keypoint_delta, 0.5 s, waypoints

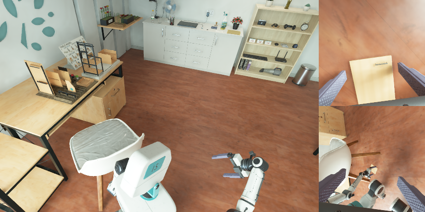R 426 1011 640, -53 74 41, 56 67 -48, 128. L -256 1814 795, -4 100 6, -82 0 -57, 128. Base. Camera 1840, 3 64 77, 100 -4 0

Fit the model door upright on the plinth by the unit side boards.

R500500500 L499517500498500503500500500 B500500500
